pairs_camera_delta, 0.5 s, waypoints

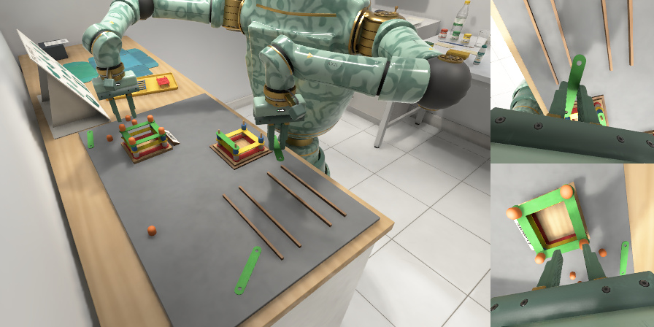R -357 -144 878, 3 77 63, -87 33 -36, 33. L 78 -48 724, 2 78 63, -99 9 -7, 17. Base. Camera 550, -2 -78 -63

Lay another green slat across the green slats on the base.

R: position x=-135 y=+1 z=+38 rotation rx=+0.3 ry=+2.4 rz=+2.7 | L: position x=-47 y=-73 z=+111 rotation rx=-0.4 ry=-16.8 rz=-13.2 grip=-8 | base forward=+0 left=+0 turn_left=+0.0
